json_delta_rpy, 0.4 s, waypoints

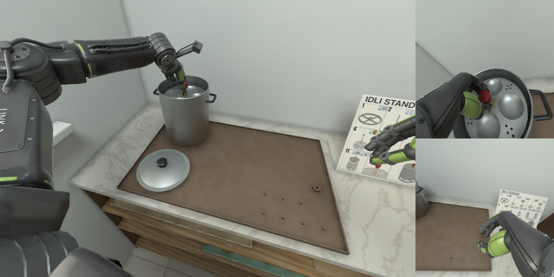R 422 -164 1203, 6 41 -91, 98 -18 -1, 14, tips 15 32 124, 24 61 125, 6 62 126, -10 40 66, -21 39 60. L 658 381 1113, 19 -12 -97, -83 -55 -10, 16, tips 15 -32 124, 24 -67 125, 6 -59 126, -10 -43 56, -22 -42 51. Base. Camera 103 36 1440, 67 29 -68, 40 -92 0

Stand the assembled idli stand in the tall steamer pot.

{"right": {"position": {"x": -1.1, "y": -0.8, "z": 0.0}, "rotation": {"roll": 0.1, "pitch": 0.0, "yaw": 0.0}, "grip": 0.14, "thumb": {"thumb_x": 0.1, "thumb_y": 0.3, "thumb_z": 0.1}, "index": {"index_x": 0.5, "index_y": 0.1, "index_z": 0.2}, "middle": {"middle_x": -0.7, "middle_y": 0.0, "middle_z": -0.2}, "ring": {"ring_x": 0.0, "ring_y": 0.7, "ring_z": -0.5}, "little": {"little_x": 0.2, "little_y": 0.2, "little_z": -0.8}}, "left": {"position": {"x": -0.9, "y": -1.3, "z": -13.5}, "rotation": {"roll": 0.3, "pitch": -0.1, "yaw": -0.7}, "grip": 0.01, "thumb": {"thumb_x": 2.9, "thumb_y": -16.0, "thumb_z": -5.0}, "index": {"index_x": -0.6, "index_y": 6.3, "index_z": -1.7}, "middle": {"middle_x": 0.4, "middle_y": 8.1, "middle_z": -3.5}, "ring": {"ring_x": -0.2, "ring_y": 0.5, "ring_z": 0.2}, "little": {"little_x": 0.4, "little_y": 0.0, "little_z": 0.1}}, "base": {"forward": 0.0, "left": -0.5, "turn_left": 0.0}}
